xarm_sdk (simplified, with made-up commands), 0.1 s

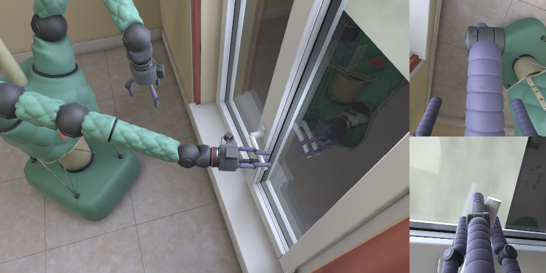R 925 112 812, 89 46 -6, 28 -64 -71, 29. L 473 142 835, 0 0 -100, 0 -100 0, 102. Camera 968 -391 1644, -25 49 -83, 88 47 1
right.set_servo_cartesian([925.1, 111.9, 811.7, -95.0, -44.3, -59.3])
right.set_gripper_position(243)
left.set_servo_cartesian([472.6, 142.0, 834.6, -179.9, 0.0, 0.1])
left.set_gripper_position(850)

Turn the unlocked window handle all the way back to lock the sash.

right.set_servo_cartesian([915.6, 127.2, 765.7, -101.3, -27.2, -54.5])
right.set_gripper_position(1)
left.set_servo_cartesian([474.3, 142.1, 833.9, -180.0, 0.0, 0.0])
